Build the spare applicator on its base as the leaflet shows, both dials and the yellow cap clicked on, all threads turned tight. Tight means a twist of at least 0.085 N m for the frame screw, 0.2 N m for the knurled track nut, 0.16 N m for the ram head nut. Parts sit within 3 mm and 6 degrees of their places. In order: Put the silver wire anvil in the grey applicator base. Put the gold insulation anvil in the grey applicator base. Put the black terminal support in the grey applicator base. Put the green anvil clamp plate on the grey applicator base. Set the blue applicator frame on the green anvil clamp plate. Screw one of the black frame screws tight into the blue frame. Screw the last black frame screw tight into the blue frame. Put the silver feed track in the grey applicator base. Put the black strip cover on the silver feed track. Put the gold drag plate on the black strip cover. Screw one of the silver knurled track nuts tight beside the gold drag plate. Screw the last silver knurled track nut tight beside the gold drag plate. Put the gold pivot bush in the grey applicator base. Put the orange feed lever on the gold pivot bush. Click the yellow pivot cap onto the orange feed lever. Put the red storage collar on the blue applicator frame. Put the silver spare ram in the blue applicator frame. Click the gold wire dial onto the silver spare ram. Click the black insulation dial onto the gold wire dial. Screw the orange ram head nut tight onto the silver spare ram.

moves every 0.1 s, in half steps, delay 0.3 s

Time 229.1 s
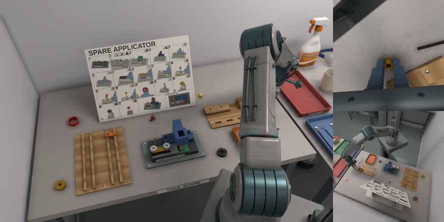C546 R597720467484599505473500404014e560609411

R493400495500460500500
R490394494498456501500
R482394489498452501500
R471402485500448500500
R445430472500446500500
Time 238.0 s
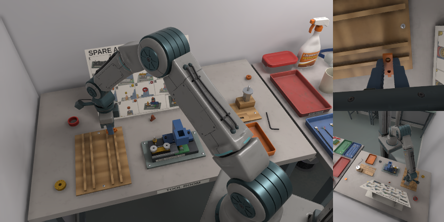C546 R442710420499600500494500600015e496593382

R593478470499588498500
R593480470497590499500
R590482472498590501500
R584490473500584500500
R574498476499574498500
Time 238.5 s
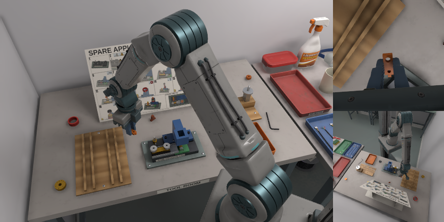C546 R464704413499600500566500575015e504578371

R555508483499554498500
R535514489500534500500
R518516495500516500500
R506516499
R500512500
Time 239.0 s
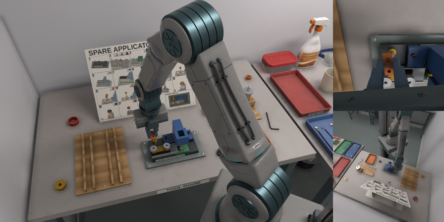C546 R481704408499600500596501526015e508573365

hold
hold
hold
R500502500
R500504500500502500500
R500506500
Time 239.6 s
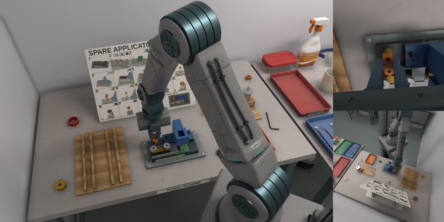C546 R482707407499600500597501524015e507574366

R500510500
R500516500
R500520500
R500520500
R500516500
